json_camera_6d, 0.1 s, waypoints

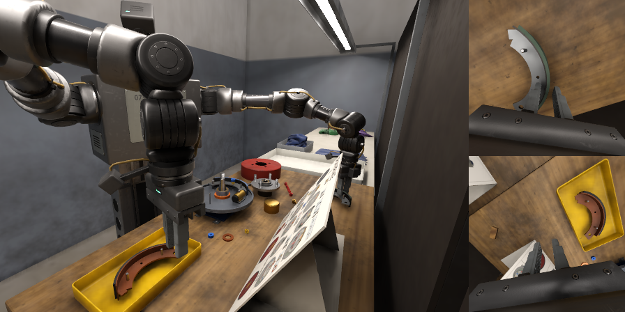R -100 152 382, -2 96 27, -68 -21 70, 22. L 455 149 926, -2 96 27, 93 -8 36, 24. Base. Camera 425, 2 -96 -27
{"right": {"position": [-0.100, 0.152, 0.382], "rotation": [-0.734, 0.173, -0.657, -0.679, -0.213, 0.703], "gripper": 0.022}, "left": {"position": [0.455, 0.149, 0.926], "rotation": [-0.372, -0.261, 0.891, 0.928, -0.081, 0.364], "gripper": 0.024}, "base": [0.000, 0.000, 0.000]}

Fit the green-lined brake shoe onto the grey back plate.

{"right": {"position": [-0.100, 0.152, 0.382], "rotation": [-0.734, 0.172, -0.657, -0.679, -0.212, 0.703], "gripper": 0.022}, "left": {"position": [0.454, 0.149, 0.927], "rotation": [-0.384, -0.259, 0.886, 0.923, -0.087, 0.375], "gripper": 0.024}, "base": [0.000, 0.000, 0.000]}
